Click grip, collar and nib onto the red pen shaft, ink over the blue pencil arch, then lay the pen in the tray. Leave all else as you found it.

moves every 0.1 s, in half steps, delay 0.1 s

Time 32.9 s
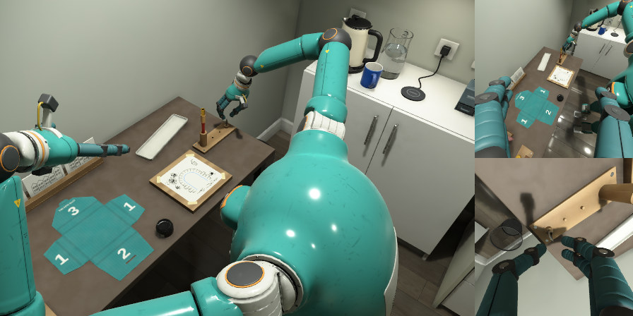C544 R499731544471595507411476461021t500480645i512519647m488519647e575636514 L432621386518558579597503477126t500575645i512426647m488426647e433650301

R500526500t500505500i500495500m500495500
R500514500t500505500i500495500m500495500
Rt500505500i500495500m500495500
Rt500505500i500495500m500495500
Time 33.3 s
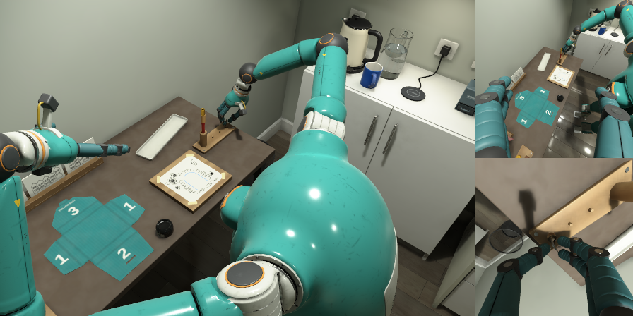C544 R499736544471595507411476461008t500487645i512512647m488513647e574640515 L432621386518558579597503477126t500575645i512426647m488426647e433650301

Rt500505500i500495500m500495500
Rt500505500i500495500m500495500
Rt500501500i500499500m500499500
Rt500505497i500495498m500496498
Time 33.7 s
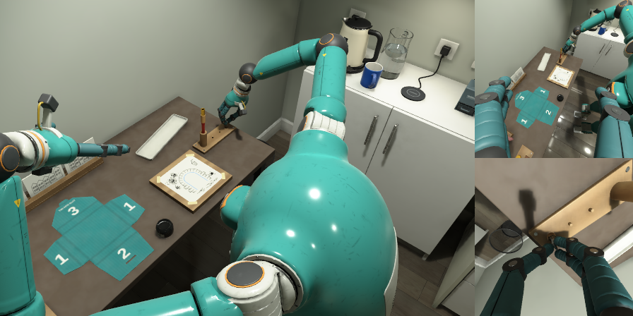C544 R499736544471595507411476461000t500492646i512508647m488507647e574640515 L432621386518558579597503477126t500575645i512426647m488426647e433650301

Rt500511494i500491495m500492496
Rt500514493i500488494m500490495
Rt500512494
hold
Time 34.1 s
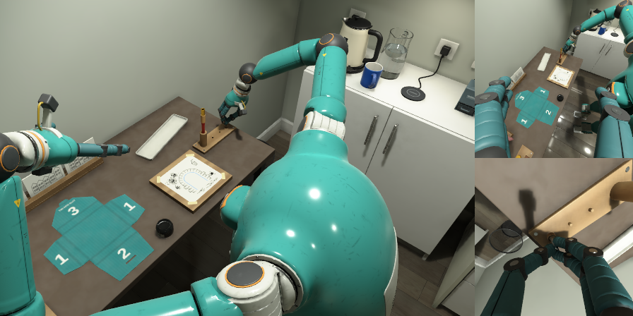C544 R499736544471595507411476461000t500496644i512507646m488503645e574640515 L432621386518558579597503477126t500575645i512426647m488426647e433650301

Rt500510495
R500498500t500512493i500487494m500492496
R500484500t500515492i500484493m500489495
R500468500t500516491i500484492
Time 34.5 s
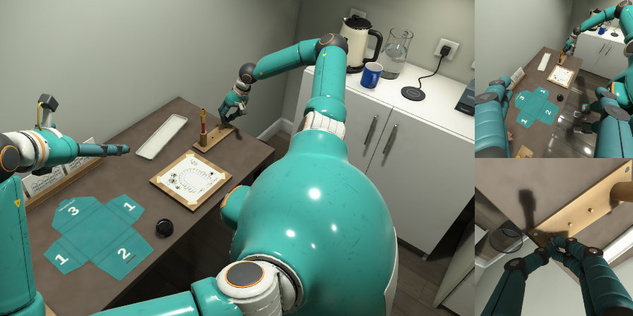C544 R499736544471595507411476461000t500496644i512507646m488503644e574640515 L432621386518558579597503477126t500575645i512426647m488426647e433650301

R497450495
R491434487498500501500i500484492m500490495
R478418473495500503500
R469412459490500503500
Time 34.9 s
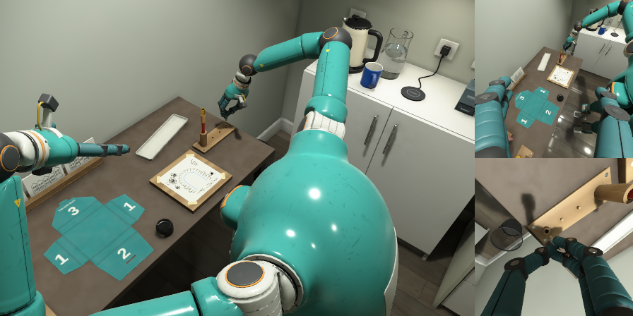C544 R497723542470595506411475462000t500496644i512506646m488501644e576631512 L432621387518558579597503476126t500575645i512426647m488426647e433650301

R462406450488500503500
R458408447488500503500
R459410449490500503500
R462420450489500501500
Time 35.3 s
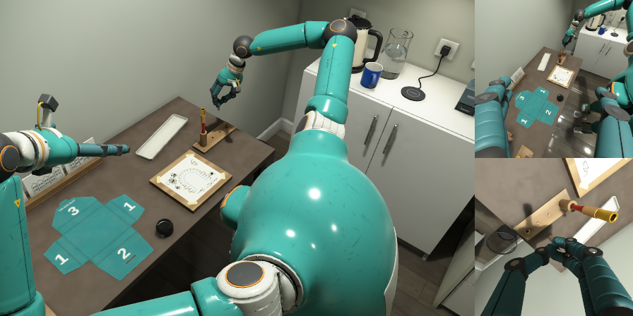C544 R490705532468595500412470464000t500496644i512506646m488501644e576626510 L432621386518558579597503476126t500575645i512426647m488426647e433650301

R463446451490500503500
R462468454490500503500
R468490462492500502500
R475500472495500503500
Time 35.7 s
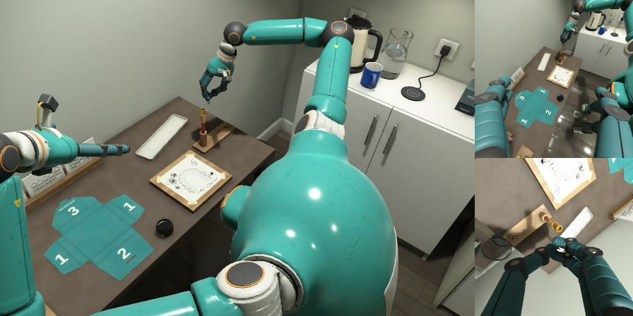C544 R480692520467594492412466466000t500496644i512506646m488501644e573632513 L432621386518558579597503477126t500575645i512426647m488426647e433650301

R488504484
hold
hold
Rt500515492i500483491
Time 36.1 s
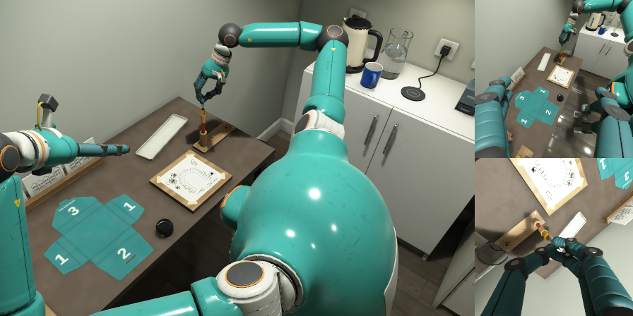C544 R478692518466594491412465467000t500496644i512506646m488501644e573633513 L432621386518558579597503476126t500575645i512426647m488426647e433650301

hold
R499504503501500502500
R498506505504500503500
R501508506
R502508504
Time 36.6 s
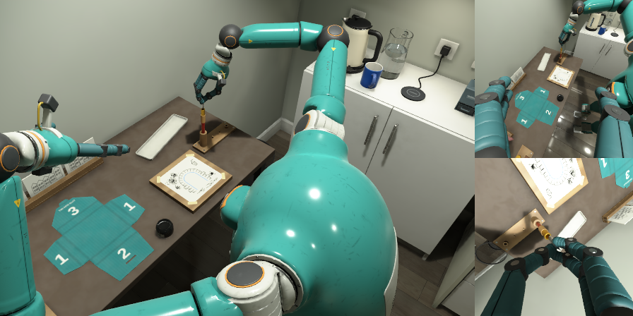C544 R478693518465593492413465466000t500496644i512506646m488501644e573633513 L432621386518558579597503477126t500575645i512426647m488426647e433650301

R501508502501500502500
R500508500
R500508500
R500508500
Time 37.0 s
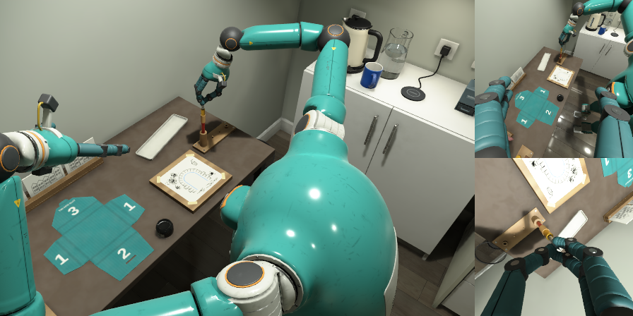C544 R478695519464593493413464466000t500496644i512506646m488501644e573632513 L432621386518558579597503477126t500575645i512426647m488426647e433650301

R500510500
R500510500
R500510500
R500508500
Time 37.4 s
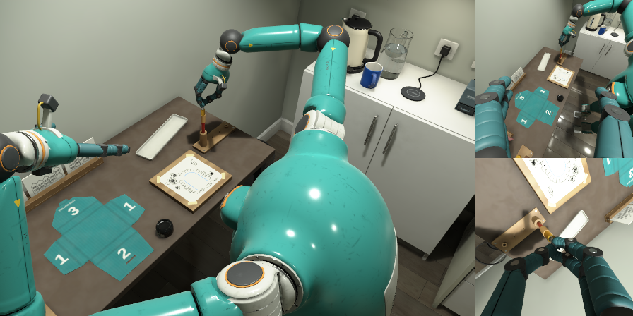C544 R478697519464593493413464466000t500496644i512506646m488501644e573633513 L432621387518558579597503477126t500575645i512426647m488426647e433650301

R500508500
R500512500
R502514499
R503518501
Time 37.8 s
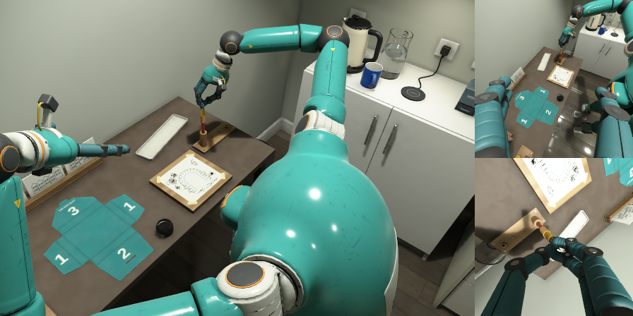C544 R478698519464593493413463466000t500496644i512506646m488501644e573633513 L432621386518558580597503477126t500575645i512426647m488426647e433650301

R503520501
hold
hold
R501510502t500509496i500488495m500493497
R500504500t500502499i500497499m500498499
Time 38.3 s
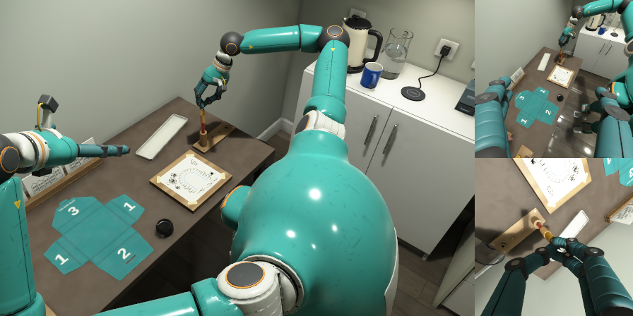C544 R478698518463593493414463466000t500497643i512507645m488502644e573633513 L432621386518558580597503477126t500575645i512426647m488426647e433651301

R500502500t500499500i500501500m500501500
R500500500t500498500i500502500m500502500
R500494500t500497500i500503500m500503500
R500488500500498500500t500494500i500505500m500506500
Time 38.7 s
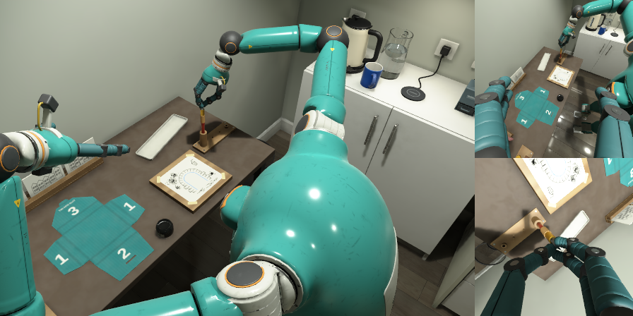C544 R478698519464593493413464466000t500495644i512509646m488503645e573633513 L432621387518558579597503476126t500575645i512426647m488426647e433651301

R500486500503490505500t500485501i500515500m500516501
R503486501505480511500t500481501i500518500m500520501
R504484500506468517500t500484501i500512500m500517501
R504482503507458523500i500506501m500510501
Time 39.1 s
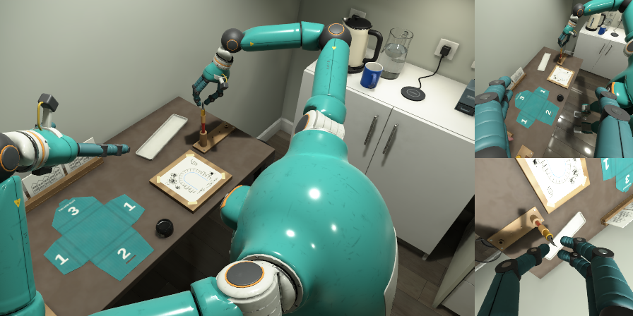C544 R478695519461592491418461459020t500481645i512521646m488516646e574630512 L432621387518558579597503476126t500575645i512426647m488426647e433650301

R505480506507450528500e521474483
R507482510506446530500e519486489
R508484512506444535500m500501500
R510490511506444535500
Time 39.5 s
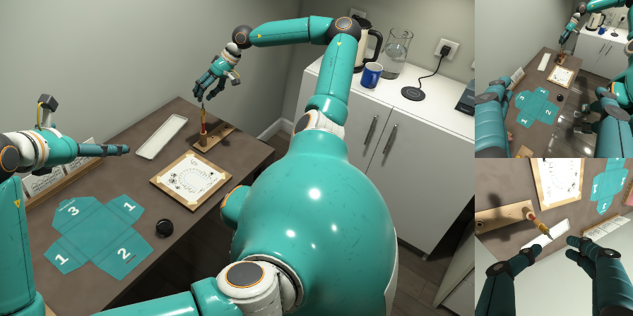C544 R479690519447581476452448429037t500473645i512527647m488526646e579624508 L432621386518558580597503477126t500575645i512426647m488426647e433650301

R510492511504446536500
R512498510501448538500
R512502512500448540500
R513508514498450541500
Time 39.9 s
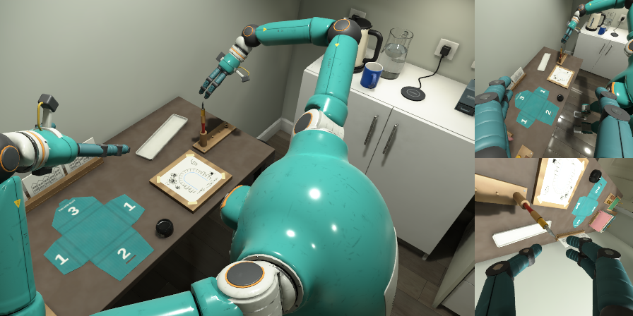C544 R481688521439564454500442419037t500472645i512527647m488527646e577629511 L432621386518558580597503477126t500575645i512426647m488426647e433650301

R513516514497454544500
R514524515497458548500
R514534515497464553500
R515544513497472557500
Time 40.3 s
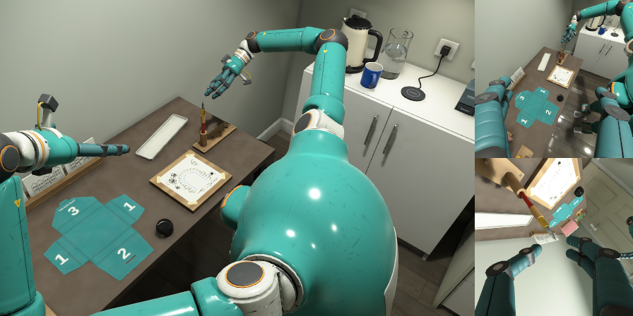C544 R484691524439544434541446426038t500472645i512527647m488527646e572638515 L432621386518558580597503477126t500575645i512426647m488426647e433650301

R513556509500480560500
R510564506505488560500
R505566502508496556500
R501564497509502551500
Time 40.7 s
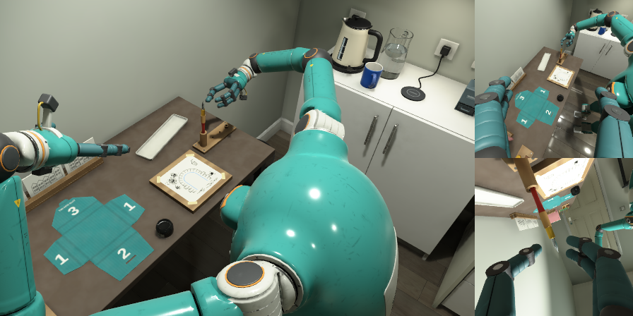C544 R487701526437515424571472435038t500472645i512527647m488527646e566657518 L432621387518558579597503477126t500575645i512426647m488426647e433650301

R498550496510502538500
R498536496509502522500
R498520496505502511500
hold
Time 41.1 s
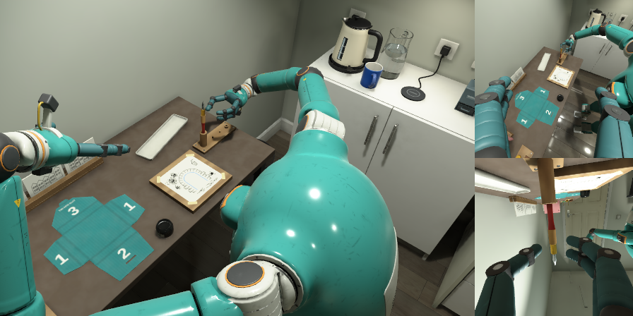C544 R487713525433500426574499433038t500472645i512527647m488527646e563672517 L432621387518558579597503477126t500575645i512426647m488426647e433650301

hold
R500500500500500500500
R497500499t500503500i500495499m500496500
R488498490t500504500
R479496479t500504500i500495500m500496500
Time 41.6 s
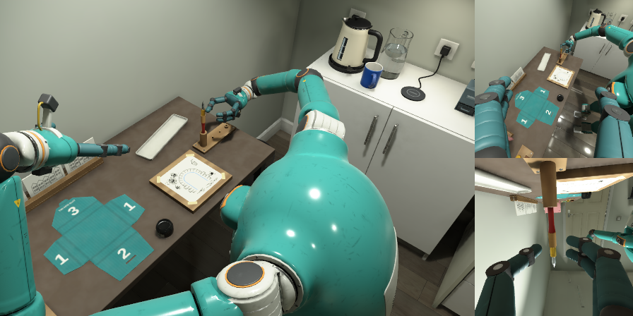C544 R486713525433500426574500433034t500474645i512525647m488525646e563671517 L432621387518558579597503477126t500575645i512426647m488426647e433650301

R473496473t500504500i500496500m500496500
R472498469t500504500i500496500m500496500
R476500474t500504500i500495500m500496500
R482500482t500504500i500495500m500496500
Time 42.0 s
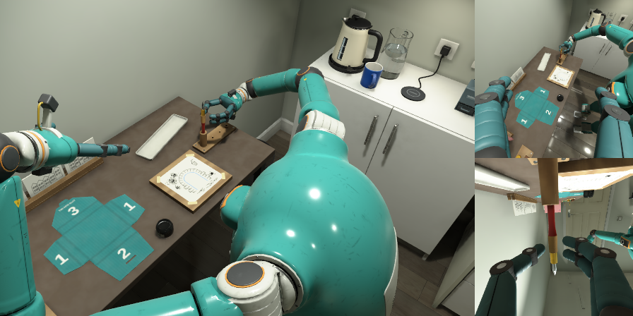C544 R481712519433500426574500433026t500478645i512521646m488521646e563670517 L432621386518558579597503476126t500575645i512426647m488426647e433650301

R491500491t500504500i500496500m500496500
Rt500504500i500495500m500496500
Rt500504500i500495500m500496500
Rt500504500i500495500m500496500
